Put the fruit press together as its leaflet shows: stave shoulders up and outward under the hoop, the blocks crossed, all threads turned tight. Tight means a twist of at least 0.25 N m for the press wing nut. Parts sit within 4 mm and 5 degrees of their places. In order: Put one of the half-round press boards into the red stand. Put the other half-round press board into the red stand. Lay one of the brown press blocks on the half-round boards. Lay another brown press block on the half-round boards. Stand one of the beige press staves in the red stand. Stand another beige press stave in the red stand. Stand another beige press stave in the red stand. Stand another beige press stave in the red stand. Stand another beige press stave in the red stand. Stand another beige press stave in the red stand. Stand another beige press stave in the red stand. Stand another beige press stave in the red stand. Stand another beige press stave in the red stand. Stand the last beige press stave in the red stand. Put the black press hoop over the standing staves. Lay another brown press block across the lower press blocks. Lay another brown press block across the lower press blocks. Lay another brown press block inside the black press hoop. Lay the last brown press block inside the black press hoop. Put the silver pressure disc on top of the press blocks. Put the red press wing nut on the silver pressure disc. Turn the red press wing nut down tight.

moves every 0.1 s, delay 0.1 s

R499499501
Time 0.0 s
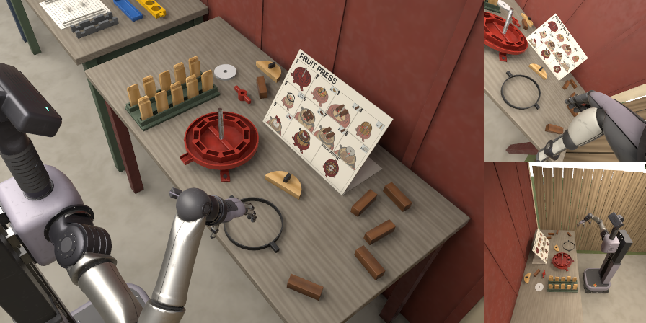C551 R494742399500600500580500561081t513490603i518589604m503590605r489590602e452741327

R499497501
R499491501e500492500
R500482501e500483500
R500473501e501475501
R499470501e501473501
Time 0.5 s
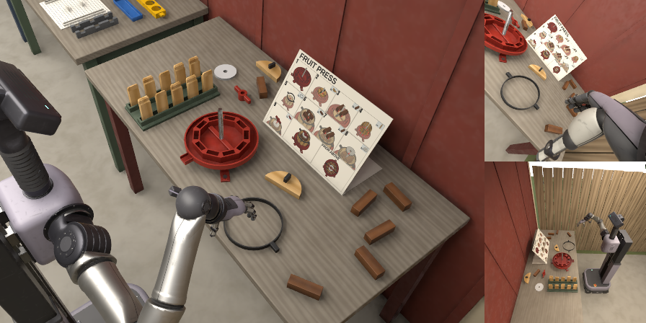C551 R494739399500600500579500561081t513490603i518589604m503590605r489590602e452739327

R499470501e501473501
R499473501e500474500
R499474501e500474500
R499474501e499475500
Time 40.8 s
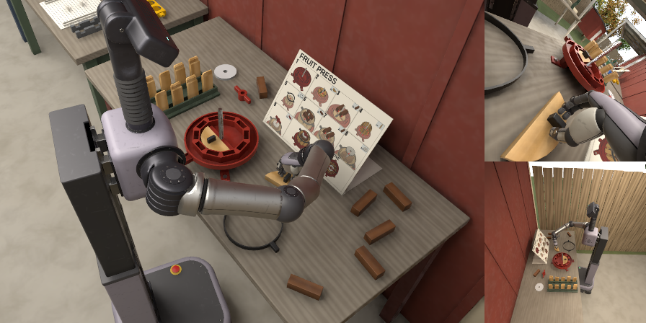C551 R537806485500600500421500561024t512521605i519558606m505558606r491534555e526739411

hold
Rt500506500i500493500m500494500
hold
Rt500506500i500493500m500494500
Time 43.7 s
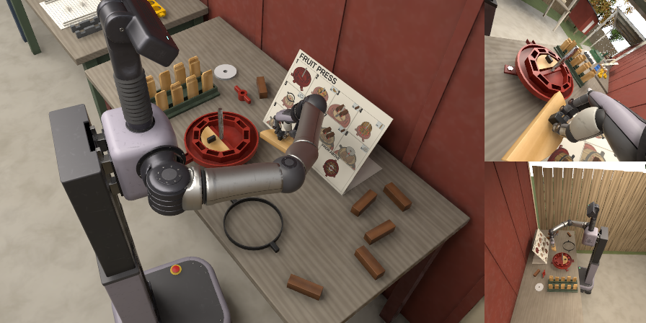C551 R531777509500600499429501570007t512529605i520548606m505548605r491536547e527726424

R453486543501506500500
R445491536501506500500
R440498527501506500500e494494515
R438504521500505500500e493496515
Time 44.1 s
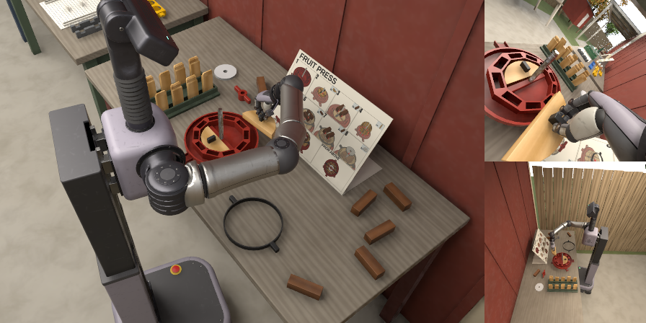C551 R512773525500600499435500576007t512529605i520548606m505548605r491536547e523721436

R440514513500505500500e494497513
R446520509501505500500e494498513
R462526504501504500500e496504508
R478524502500503500500e496508507
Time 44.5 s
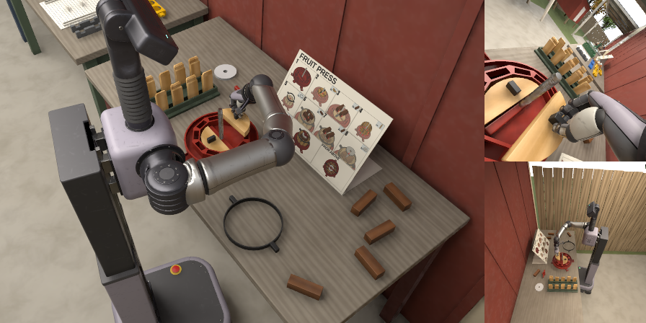C551 R495778529500600499439501579007t512529605i520548606m505548605r491536547e521721440

R491516500
R497507500
hold
hold
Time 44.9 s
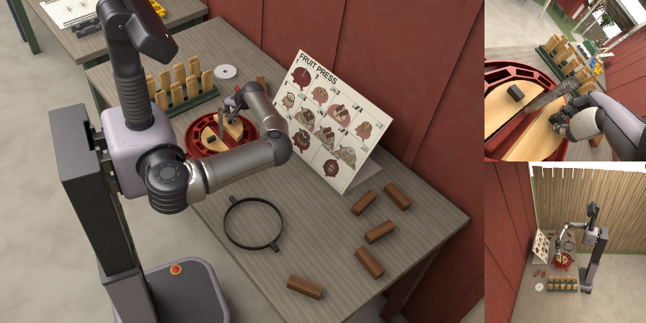C551 R491784529500600499440501580007t512529605i520548606m505548605r491536547e520723442

hold
R498501499501501500500
R497503498
R497505497500502501500
R497506497500502501500
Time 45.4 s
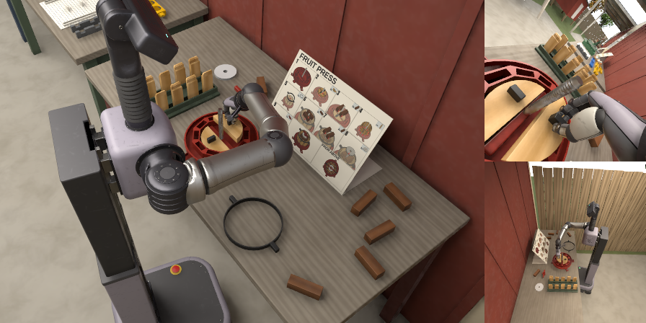C551 R491785529500600500441500581007t512529605i520548606m505548605r491536547e521723441

R498509498
R499511500
R500513500
R500513501
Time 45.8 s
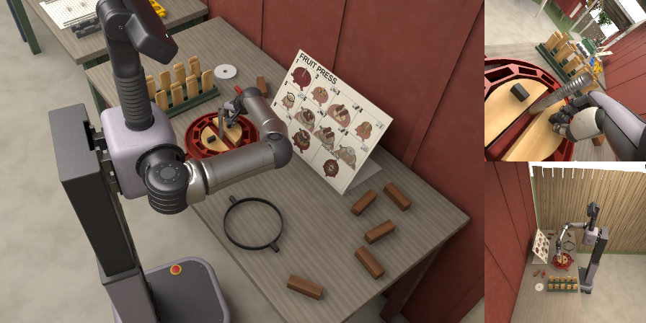C551 R491788528499600500442500582007t512529605i520548606m505548605r491536547e521724441

R499512500
R499510500
R499507499
R499505499
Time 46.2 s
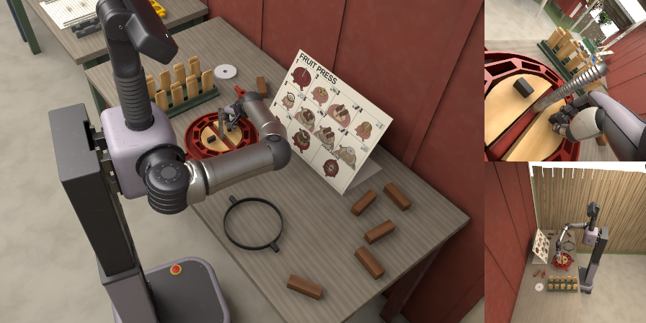C551 R491793528499600500442500582007t512529605i520548606m505548605r491536547e520727442

hold
R499501500
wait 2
Rt502511497i499494498m500495498
Rt501500500i500500501m500499500
Rt500499500i500502500m500502500
Rt500498500i500503500m500503500
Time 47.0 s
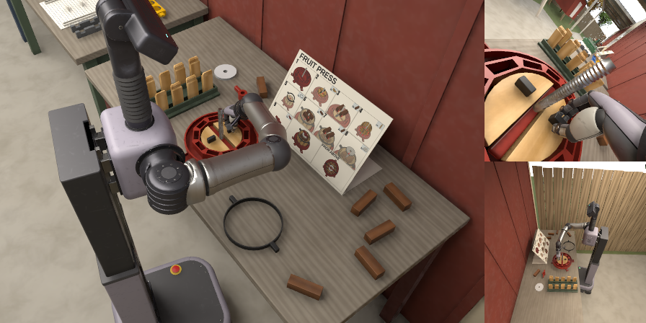C551 R491793528499600500442500582010t512527605i520549606m505549606r491536547e520727442

Rt500497499i500504499m500504499
R499500500t500494500i500507500m500506500r500499502
Rt500495500i500506500r500499504
Rt500497500i500504500r500498505
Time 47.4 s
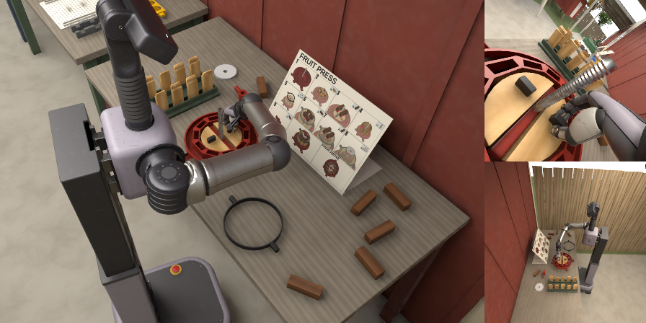C551 R491794528499600500442500582021t512522605i520555606m505555605r492535549e520727442

Rt501500500r500499505
Rr500499504
Rr500500503
hold
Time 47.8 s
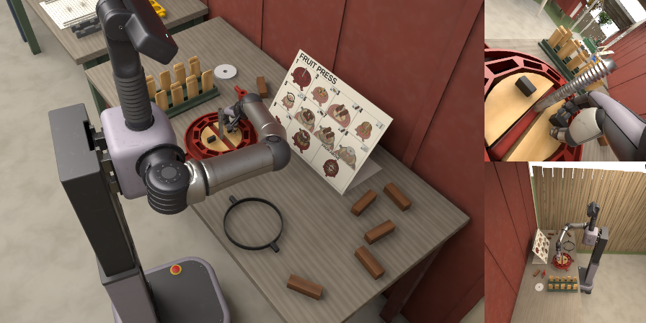C551 R491794528499600500442500582022t513522605i520557606m505556606r492534555e520727442

hold
R500485499500501500500
R503472495500503500500t500497500i500503500m500504500e507483490
R513466484500508500500t500489500i500511500m500511500e513475477
R524470470500512500500e518474463
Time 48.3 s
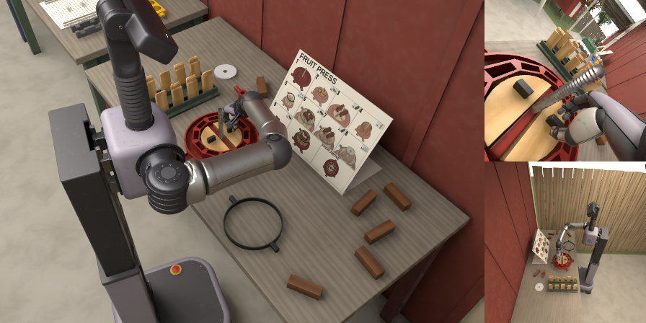C551 R491788528499600500444499583025t513521605i520559606m505558606r492534555e522723439

R535477459500516500500e518473453
R540484452500518500500e516475445
R542489449500519500500e512479442
R542492449500519500500e507483443
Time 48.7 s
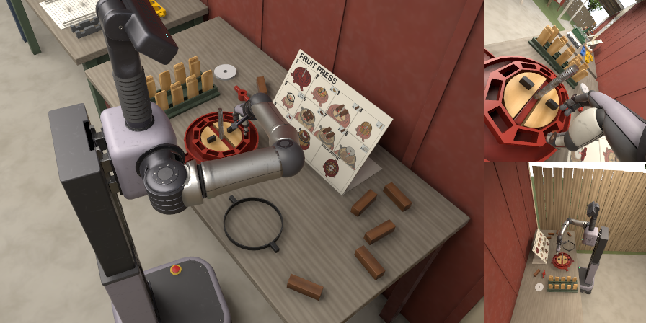C551 R504781513499600501461499592043t513511605i520568606m505567606r492534555e528714420

R542495448499519500500e503487443
R543497448499519500500e499490444
R543497448499519500500e496494444
R543498449499519500500
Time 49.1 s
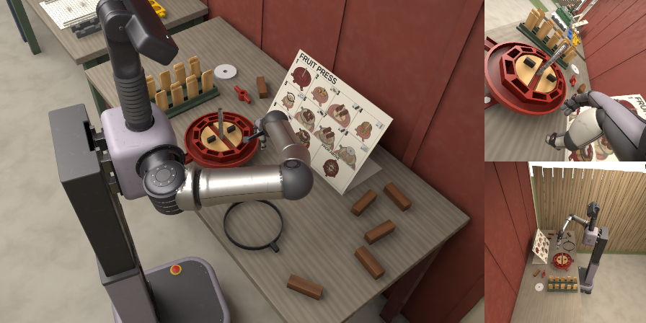C551 R519779495499600501484499599044t513511605i520568606m505567606r492534555e528710400

R543500449499519500500
R543501449500519500500
R543501449500519500500e484503454
R543502448499519500500e482504456
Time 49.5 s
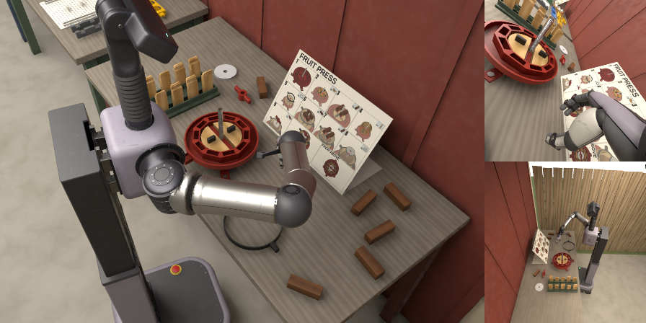C551 R532779479499600501504499600044t513511605i520568606m505567606r492534555e525709387

R543503448499519499500e482507462
R543503449499519499500e482506466
R543504450499519499500e482506469
R543505449499519500500
